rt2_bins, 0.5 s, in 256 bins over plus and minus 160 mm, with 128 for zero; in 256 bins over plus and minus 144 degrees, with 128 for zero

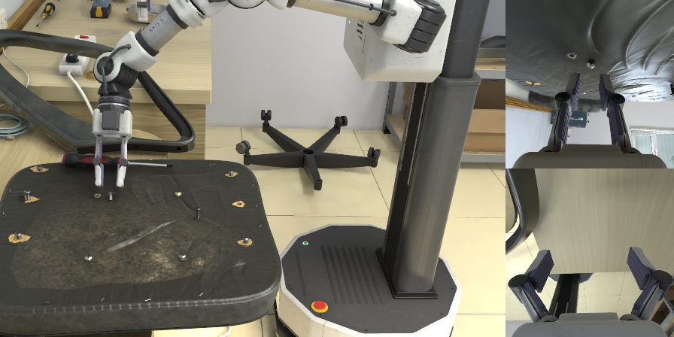R 679 -248 239, 0 0 -100, 0 -100 0, 96. L 693 447 116, 2 60 -80, -100 -1 -3, 27. Camera 516 1561 767, -8 -87 -49, -100 6 5

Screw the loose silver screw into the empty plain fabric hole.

0 128 128 128 128 128 128 0 129 126 133 139 129 129 183
